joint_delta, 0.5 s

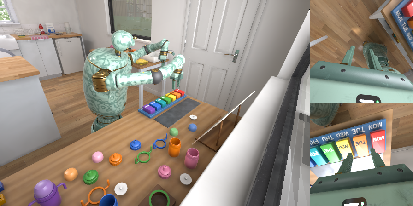R joints 109 -13 -81 54 -135 122 60, 557 108 912, 1 0 -100, 58 82 0, 51. L joints 121 73 -79 121 160 -139 102, 428 338 982, 0 0 -100, -3 -100 0, 39. Torso joints 181. Base. Camera 519 -1007 1411, -10 85 -51, 99 13 4

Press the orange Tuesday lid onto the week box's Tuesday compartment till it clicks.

R609473497418547569419559 L500499500500500500500500 B500500500
